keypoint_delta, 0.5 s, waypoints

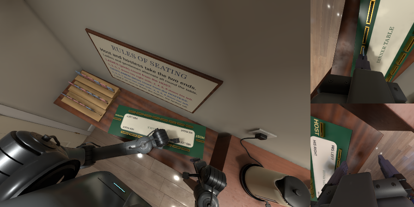R 221 738 -92, 0 100 0, 23 0 -97, 94. L 25 794 61, 0 100 0, 25 0 97, 2. Base. Camera 1673, 0 93 37, 100 0 0

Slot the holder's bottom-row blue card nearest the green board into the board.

R500500500 L500513499499500496501500505
